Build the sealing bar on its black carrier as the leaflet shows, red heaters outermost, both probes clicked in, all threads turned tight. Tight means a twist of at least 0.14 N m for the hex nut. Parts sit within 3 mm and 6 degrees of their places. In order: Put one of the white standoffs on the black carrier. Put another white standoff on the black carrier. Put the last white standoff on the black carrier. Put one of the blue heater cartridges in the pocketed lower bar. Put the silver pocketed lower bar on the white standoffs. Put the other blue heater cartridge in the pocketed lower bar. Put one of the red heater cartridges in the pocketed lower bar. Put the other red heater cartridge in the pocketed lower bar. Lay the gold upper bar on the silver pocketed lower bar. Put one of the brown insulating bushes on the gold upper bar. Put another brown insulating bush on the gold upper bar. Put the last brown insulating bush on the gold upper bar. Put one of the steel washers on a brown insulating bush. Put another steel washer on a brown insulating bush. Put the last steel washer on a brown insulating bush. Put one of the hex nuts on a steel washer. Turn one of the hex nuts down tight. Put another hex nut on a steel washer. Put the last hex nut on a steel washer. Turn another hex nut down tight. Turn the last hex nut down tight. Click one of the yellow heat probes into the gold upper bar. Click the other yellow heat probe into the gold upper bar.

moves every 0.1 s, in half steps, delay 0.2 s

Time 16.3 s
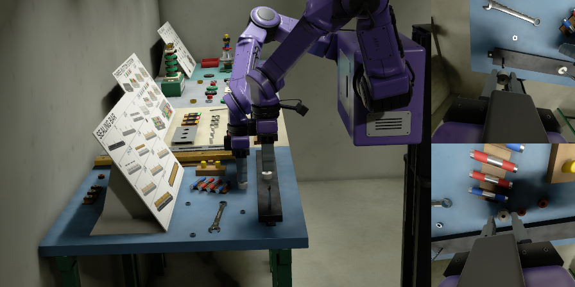C518 R507662646500600500504500600036e530564714 L523636596500600501505499600027e569529550

R502522500
R500512500
R500504500500502500500
R500500500
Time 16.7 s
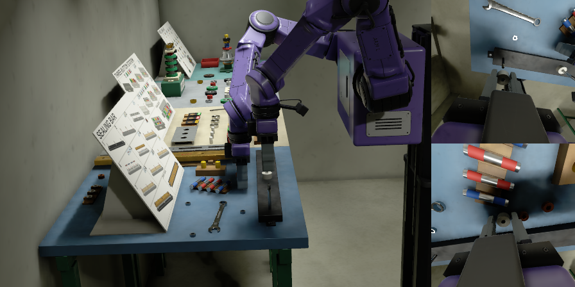C518 R507668646500600500504500600036e529567713 L523636596500600501505499600027e569529550

hold
hold
R500500500500500500487
hold
hold
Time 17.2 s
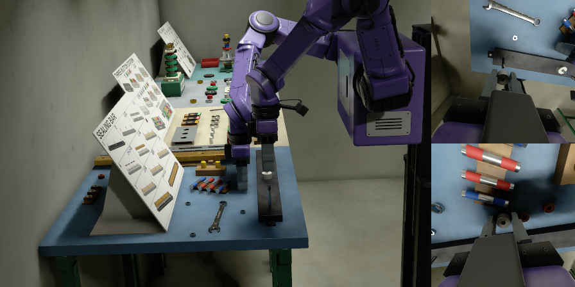C518 R507668646500600500505500600036e529567712 L523636596500600501505499600027e569529550

hold
hold
R500500500500500500496
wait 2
R500488500
R500472502e504490512
R500446502
